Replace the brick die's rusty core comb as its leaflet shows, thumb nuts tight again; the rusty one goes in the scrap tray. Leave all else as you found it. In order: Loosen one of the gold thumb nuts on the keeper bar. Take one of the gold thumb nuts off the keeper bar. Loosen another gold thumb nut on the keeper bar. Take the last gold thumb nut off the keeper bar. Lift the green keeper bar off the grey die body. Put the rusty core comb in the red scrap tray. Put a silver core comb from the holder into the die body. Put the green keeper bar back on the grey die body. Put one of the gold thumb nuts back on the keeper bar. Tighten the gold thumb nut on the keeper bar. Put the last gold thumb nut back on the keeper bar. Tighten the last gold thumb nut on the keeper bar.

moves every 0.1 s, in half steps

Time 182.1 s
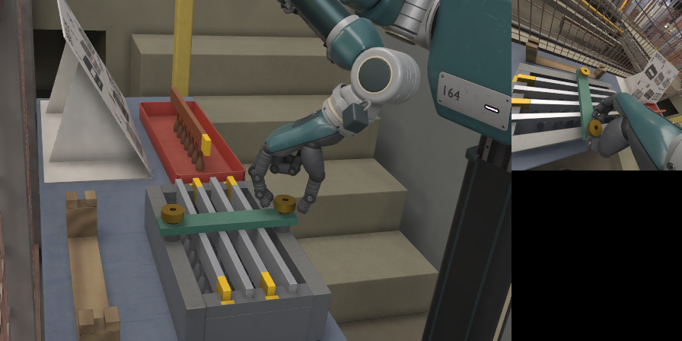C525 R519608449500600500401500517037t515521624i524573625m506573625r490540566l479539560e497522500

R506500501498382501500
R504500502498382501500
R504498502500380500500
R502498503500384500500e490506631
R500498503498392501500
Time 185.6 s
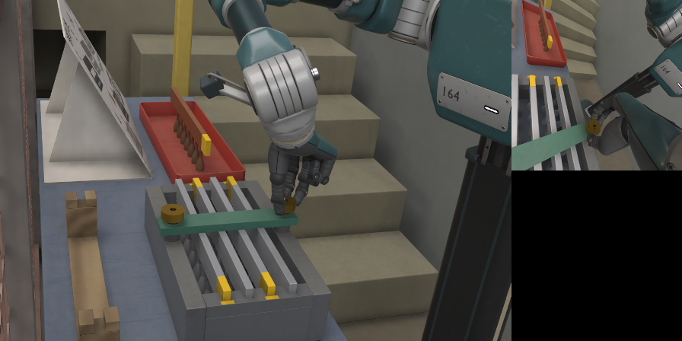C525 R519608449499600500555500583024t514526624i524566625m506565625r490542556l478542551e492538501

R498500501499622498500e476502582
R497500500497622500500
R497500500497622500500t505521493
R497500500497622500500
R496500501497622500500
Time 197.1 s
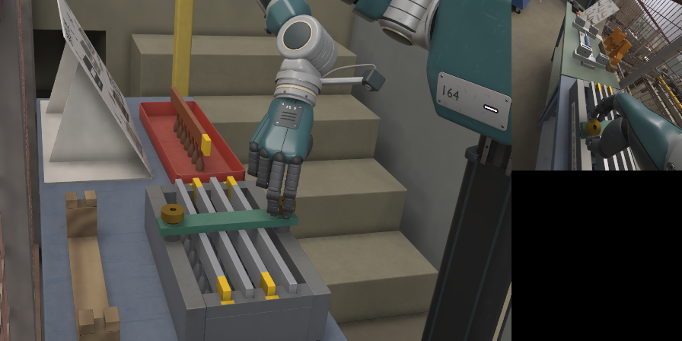C525 R519608449499600500477500403036t515522624i524572625m506572625r490540566l478539560e491523540

hold
hold
Rt500502500i500497500m500497500
R503500498500502500500t500504500i500495500m500495500e496514505
Re493520510
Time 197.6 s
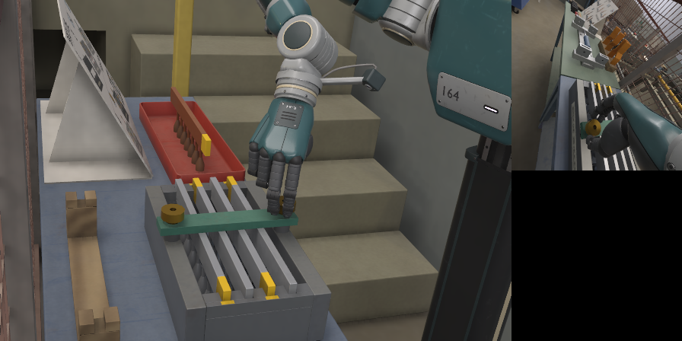C525 R519608449500600500475500403030t515523624i524568625m506569625r490540566l478539560e491524540

R503500500t500503500i500495500m500495500
Rt500498500i500495500m500495500
R503500500500502500500t500499500i499500500m500499500
R503500500500508500500t501508499i499497499m500497499r500500499l500500499
R501500502500520500500t502517497i499493498m500493497r500500497l501500497
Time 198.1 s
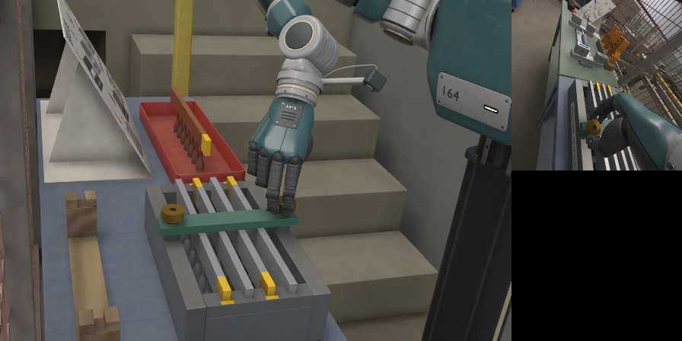C525 R519608449500600500471500404027t515525624i524566625m506566626r490540566l478539559e491526541

R501500502500552500500t502522494i499490497m500490496
R503500500500586500500t502519495i499490497r500500497
R503500498500606500500t502520494i498487496m500488495r500500497l501500497
R503500498500616500500e508498372
R504500499500620500500m500489496r500500497e522490367
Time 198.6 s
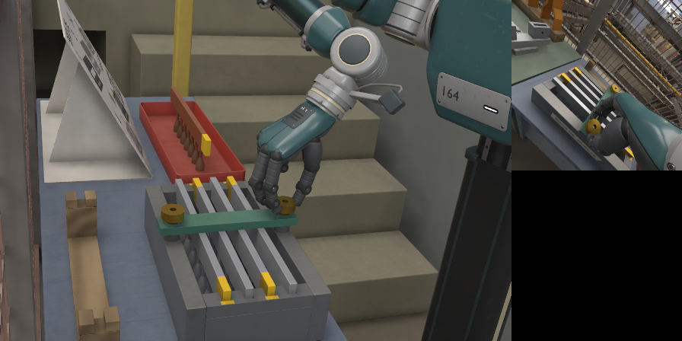C525 R519608450500600499408500460024t514526624i525565625m506565625r490540561l479539555e490528520

R504500499502620499500r500500497l500500498e527494384
R504500499502620499500e530500402
R504500499503622500500e538484413
R504500499502622499500t505520494m499489496r500501498l500501498e532488435
R504498499500622500500
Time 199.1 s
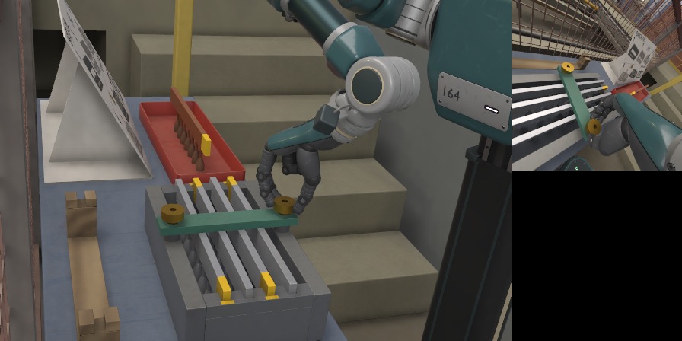C525 R519608450499600500424500565024t514527624i525565625m506565625r490540558l479540552e498525495

R504500499499620498500
R503500498500620497500r499501499l500501499e495526494
R503500498500620497500
R503500498500620500500
R502500499499620498500r500502499l500501500
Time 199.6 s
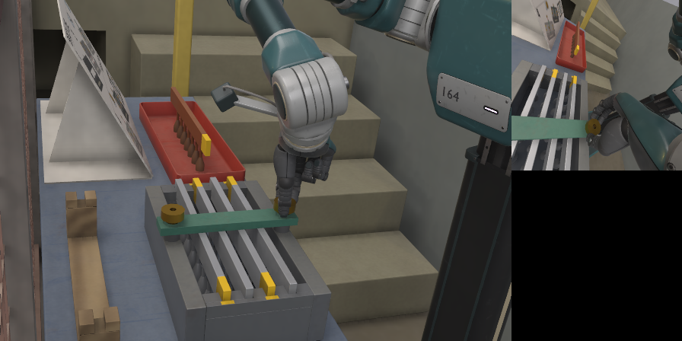C525 R519608449499600500525500597024t515527624i525565625m506565625r490541556l478541551e496532495

R500500500499620498500
R500500500500620500500
R498500501500620500500
R498500501498620501500
R498500501498620501500
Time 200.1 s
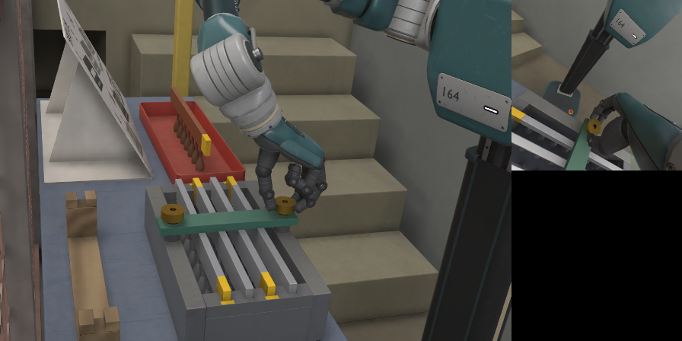C525 R519609449499600501595500531023t515527624i525565625m506565625r490543556l478542551e489535514

R497500500497620500500
R497500500497620500500
R498500501498618501500e511458589
R501500502498614501500
R502500503498586501500
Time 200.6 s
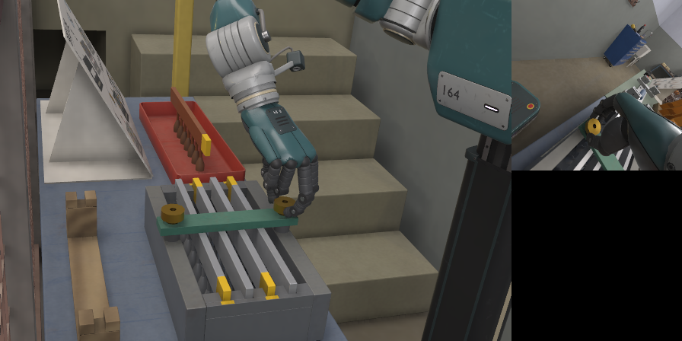C525 R519609450500600501564500423023t516527624i525566625m506565625r490543556l478542551e490526537

R502498503498540501500
R503500500498510501500
hold
hold
Rt501510497i498493498m500495498
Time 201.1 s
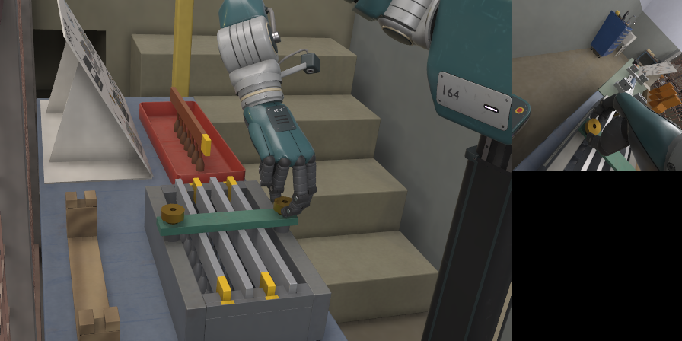C525 R519609450500600500556499417024t516527624i525566625m506565625r490543556l478542551e492521539

R503500500501494502500t500499500i500499500m500499500
R502500503501488502500i500501500m500501500
R502500503501476502500t500499500i500502500m500501500
R504500505501438502500t500498500i500502500m500502500
R504502505501400502500t500497500i500502500m500502500
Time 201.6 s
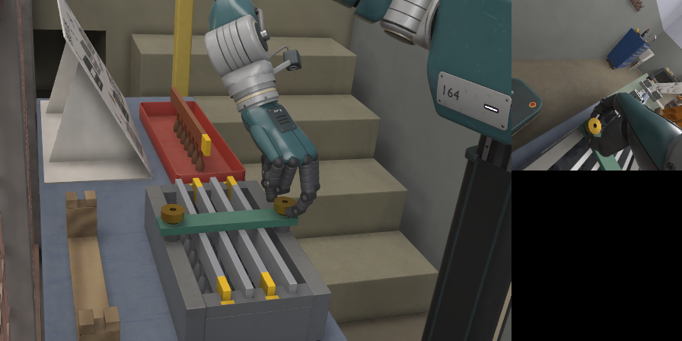C525 R519609450499600500580501441030t516524624i525569626m506569626r490543556l478542551e490527538

R502502503500384500500t500497500i500503499m500505499r500500503l501498502
R501500502500380500500i499504500m501504499r500499504l500499503
R503498500501378502500i499503500r500498507l501498506e505514395
R504498499501380502500t499499500i499501500r500499504l500500504
R505498496501380502500m500499500r500500504l500499502
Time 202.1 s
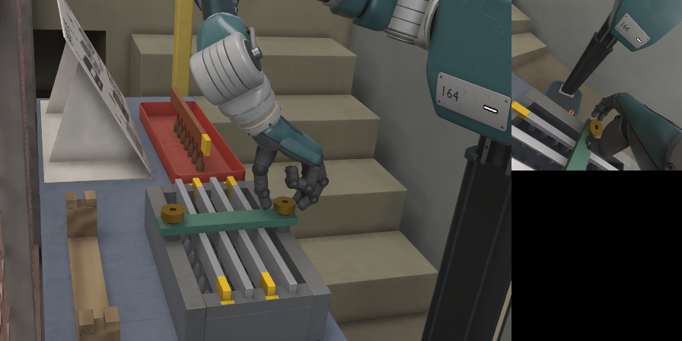C525 R518609450500600499589500545036t515522624i524573625m506574625r490541562l478540556e489535515

R502500496502380503500i500499500r500500502l500500502
R502500496502380503500r500500502e529490417
R502500496502380503500r500500502
R502498496501378504500r500500502l500500501e533464444
R504498495500378503500e532452459
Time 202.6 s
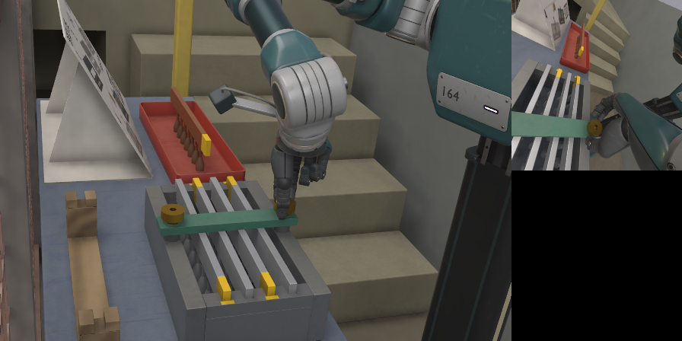C525 R518609449501600500509500600036t515522624i524572625m506573625r490541565l478540558e496532495

R505498496500380503500r500499501l501500501
R503500498500380503500
R503498498500380503500e508470507
R503498498500380503500l500499501
R504498499501380502500
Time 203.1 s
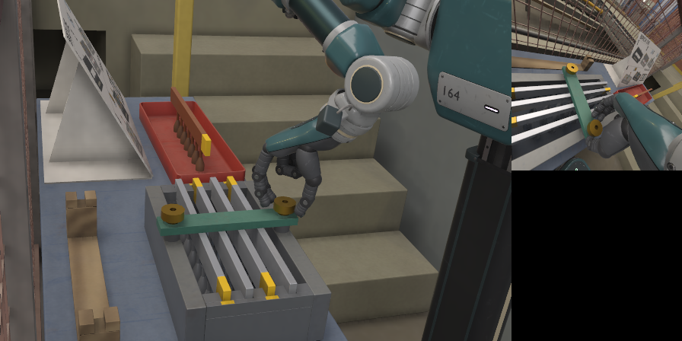C525 R518608449500600499414500552036t515522624i524572625m506573625r490540566l479539559e499523495

R506500501501382502500
R506500501500382503500
R506500501498380501500
R506498501500380500500
R504500502500382500500
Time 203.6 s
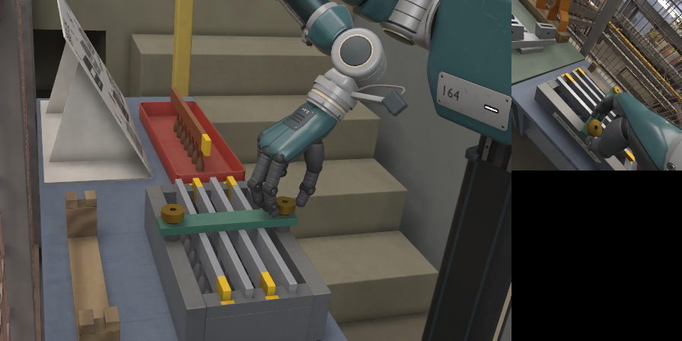C525 R520609449500600501422500437036t515522624i524572625m506573625r490540566l479539560e493520517

R502500503500386500500e490504629
R500500503498392501500
R500496500497426500500
hold
R500498497499496498500
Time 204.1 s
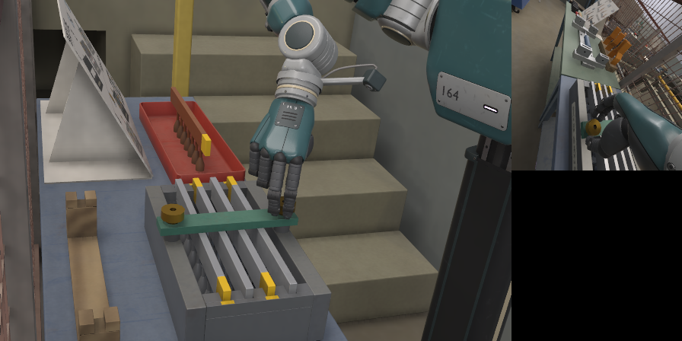C525 R519608450499600500476500403036t515522624i524572625m506573625r490540566l479539560e492520538

hold
Rt500501500i500498500m500499500
R503500500t500504500i500495500m500495500
hold
Rt500504500i500495500m500495500e495514506
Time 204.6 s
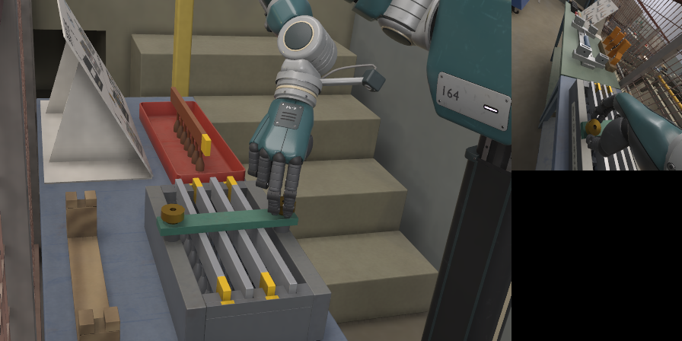C525 R519608450500600500476500403030t515524624i524568625m506569625r490540566l479539560e492520539

Rt500499500i500495500m500495500
R502500499500502500500i500495500m500495500e494520509
Rt501502500i499499500m500499500e494522509
R501500502500506500500t501512497i499496498m500497498r500500498l500501498
R502500503500514500500t502521495i498493497m500494497r500500497l501500497e494520502
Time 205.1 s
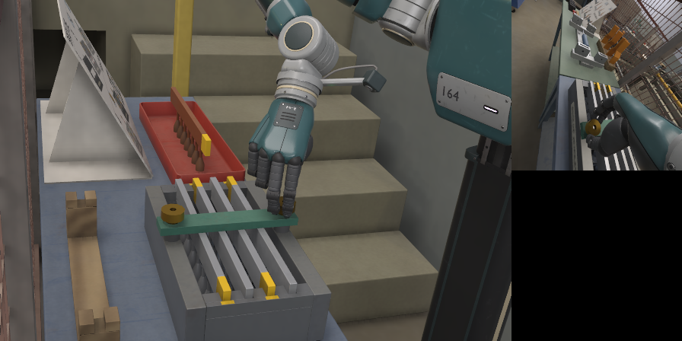C525 R519609449500600500472500404026t515525624i524566625m506566625r490540565l478539559e491525540

R501500502500546500500t502522494i499490497m500491496
R501500502500584500500i498489497r500500497l501501497
R502500499500608500500i498488497r500500497l501501497e497502394
R503500498500616500500
R503500500500620500500m499491497r500500497l500500498e519494370
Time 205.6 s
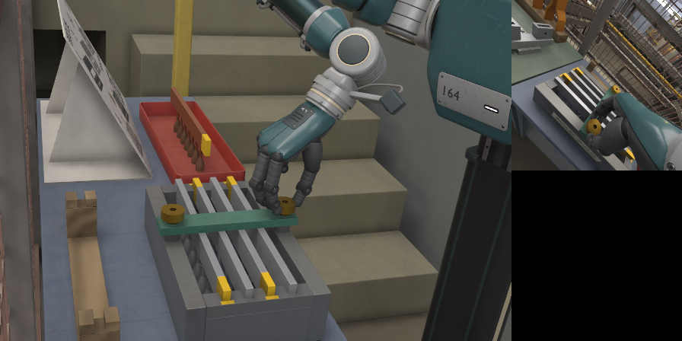C525 R519609450500600499410500457024t515527624i524566625m507566625r490540561l479540555e490528520

R503500500502620499500e527494381
R503500500503620500500r500501497l500500498e530496399
R503500500503620500500e530496419
R503500500502620499500
R504500499500620500500r499501498l500501499
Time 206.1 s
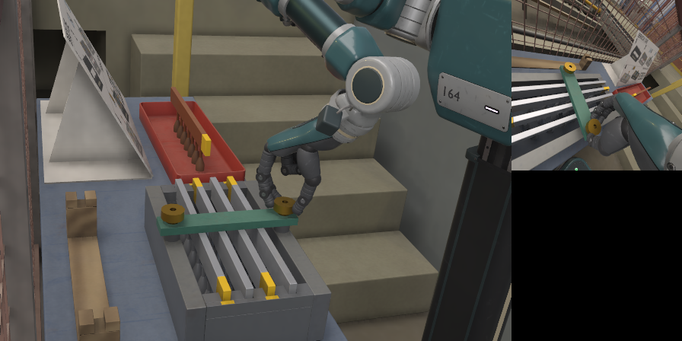C525 R519609449500600500422500562024t515527624i524566625m506566625r491541558l479540553e497528496

R504500499500620500500
R504500499500620500500
R503500500499620498500t501519494r500501499l500501499
R503500500499620498500
R503500500499618498500
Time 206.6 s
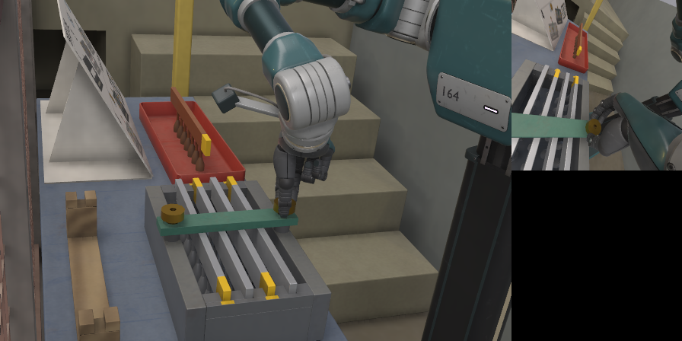C525 R519609449499600500522500598024t515527624i524566625m506566625r490542556l478542551e495536495

R503500500499618498500e476514552
R503500500499620498500
R500500500500620500500
R500500500500618500500
R500500500498618501500e483494599
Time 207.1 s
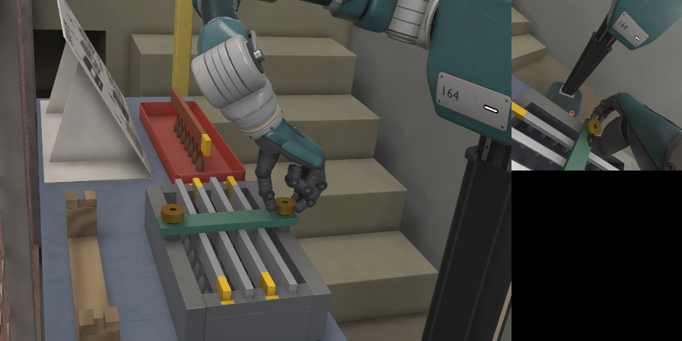C525 R519609450499600501594500535024t514527624i524566625m506566625r490542556l478542551e488538514

R497500500497620500500
R497500500497620500500
R497500500498616501500
R500500500498608501500e516452573
R500500500498588501500
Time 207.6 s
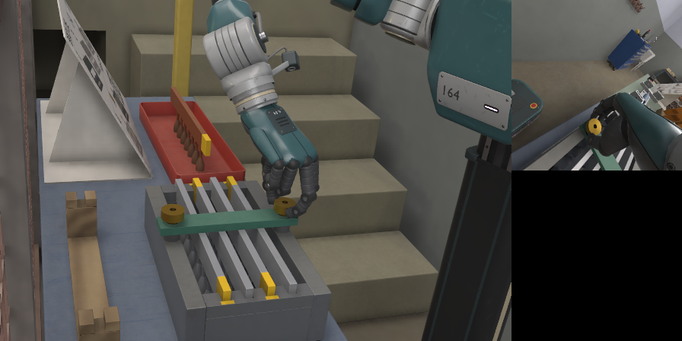C525 R519609450500600501575500434024t514528624i524566626m506566625r490542556l478542551e489531538

R502498499498548501500
hold
R500500500
hold
R500500500500504503500
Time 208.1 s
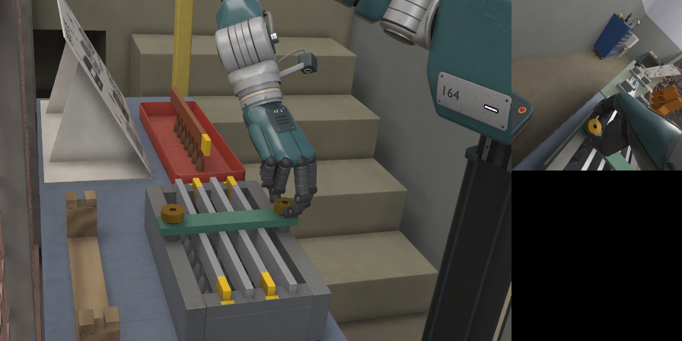C525 R519609450501600500558500419024t514527624i524566626m506566625r490542556l478542551e490527541

R500500500500518503500
R500500500500528503500
R500500500500528503500
R500500500500522503500
hold
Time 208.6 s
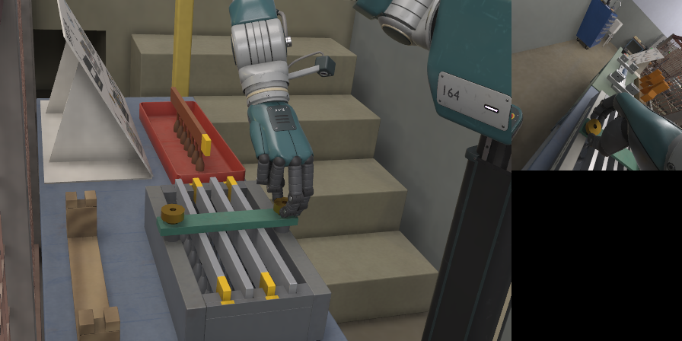C525 R519609450501600499540499408024t514527624i524566626m506566625r490542556l478542551e493518539

hold
Rt504518495i498488496m500490496r500501500
hold
Re498504501
Re492522513
Re485546523
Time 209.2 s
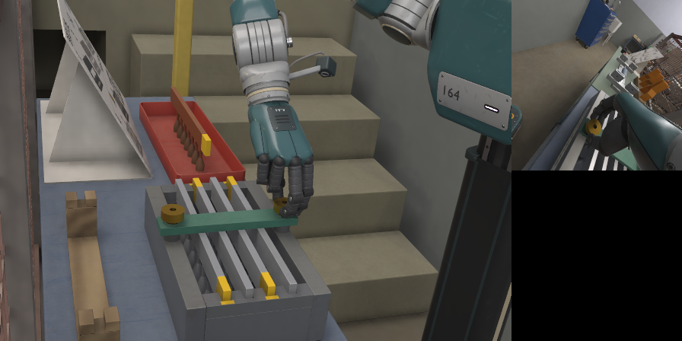C525 R519609450501600499539499408024t514527624i524566625m506566625r490543556l478542551e493519540

Re483558527
Re483564527
Re486566525
Re488568521
Re491564519
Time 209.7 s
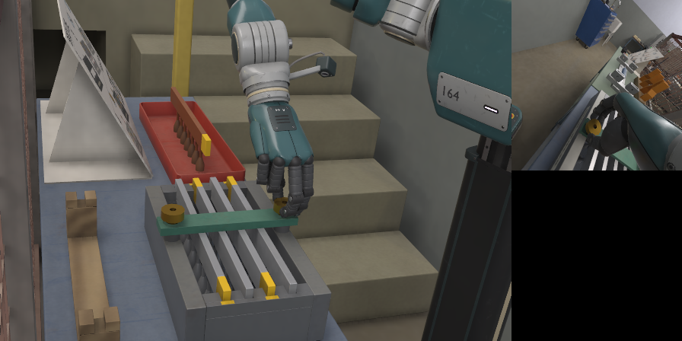C525 R519609450501600499539499408024t514527624i524566625m506566625r490543556l478542551e489535547

Re493566518
Re496562515
R498500501501500502500e498562514
Re499562508
hold
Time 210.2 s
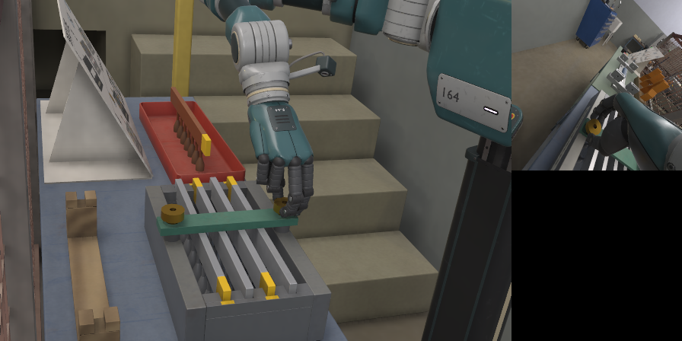C525 R519609450501600500539499408024t514527624i524566625m506566625r490543556l478542551e488551550

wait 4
R500500503
hold
hold
hold
R503500500501508504500
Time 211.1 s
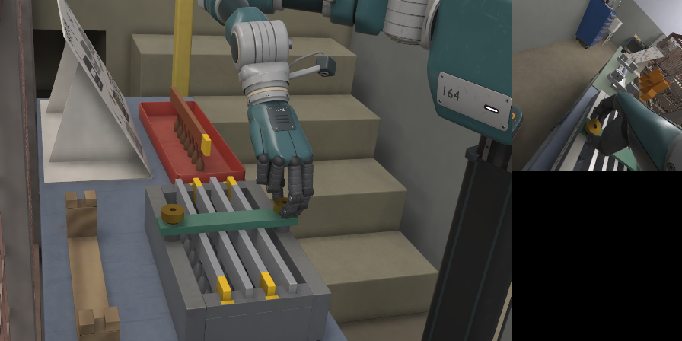C525 R519609450501600500539499408024t514528624i525566625m506566625r490543556l478542551e488552550

R503500498501520504500e505566511
R501500502502528503500
R500502503501536502500t505518495
R475494510503550508500t505526493i499497499m500494498
Rt506529493i500499500
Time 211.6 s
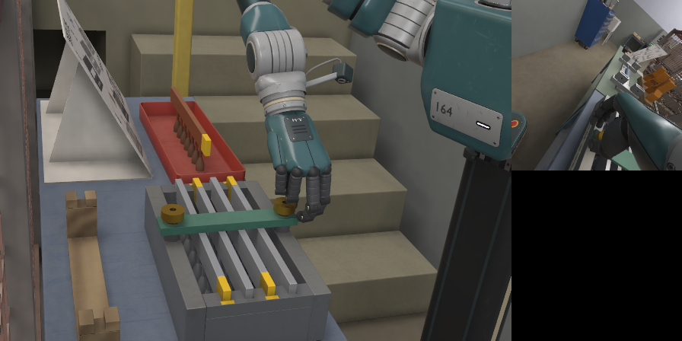C525 R525611449505600503533501406018t510523624i522555622m506557621r490543556l478542551e492529539

R441486518499546513500i500500501
Rt504522494i500499500m500498500
Ri500498500m499489497
Rt497516495
Rm498486495
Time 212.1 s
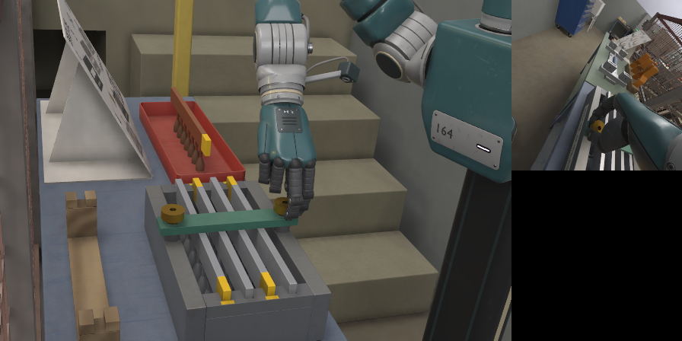C525 R521610450501600501518501402015t521534623i524559624m508568627r490543556l478542551e506514539

hold
Rt497509497i499496499m498491497
R484496499t499501500i500499500m500498500
R483494500500500503500t500499500i500501500m500501500
Rt499498500i500501500m500501500
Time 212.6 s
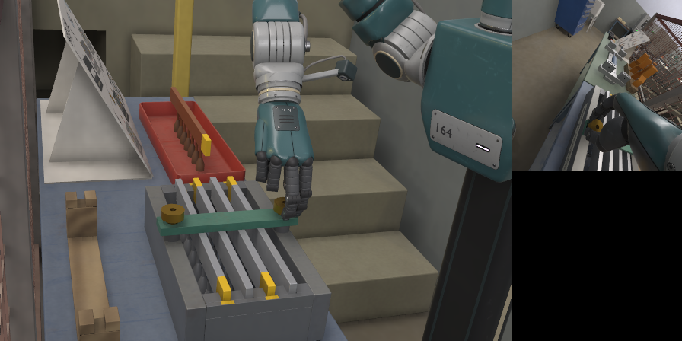C525 R520609450501600501518500402020t524532624i525564626m508571627r490543556l478542551e506514540

R490496500500496503500t497498499i499499499m500501499
R493498498500482503500t497498499i498498498m500501499e448564531
R494498499500460503500t495492500i499504499m500505499r500499502l500499502e388698564
R494500502500432503500t493485501i499513499m499509499r500497504l501497503e397744543
R491504504499404506500t492479500i499519500m499512499r500498506l501498505e431758504
